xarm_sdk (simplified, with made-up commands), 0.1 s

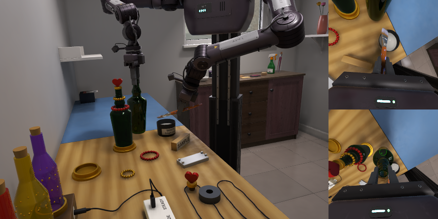R 331 -290 266, 0 0 -100, -98 -22 0, 26. L 270 -110 126, -11 -43 -89, -96 -18 21, 10. Base. Camera 1203 327 429, -84 -47 -27, -47 88 -6
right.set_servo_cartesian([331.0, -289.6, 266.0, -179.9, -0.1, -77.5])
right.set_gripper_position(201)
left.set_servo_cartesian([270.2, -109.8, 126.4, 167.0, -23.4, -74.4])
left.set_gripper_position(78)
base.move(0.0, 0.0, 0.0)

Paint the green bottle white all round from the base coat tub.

right.set_servo_cartesian([329.9, -289.3, 268.0, -179.9, 0.0, -54.0])
right.set_gripper_position(0)
left.set_servo_cartesian([250.9, -115.8, 123.3, 167.3, -15.9, -78.5])
left.set_gripper_position(0)
base.move(0.1, 0.0, 0.0)
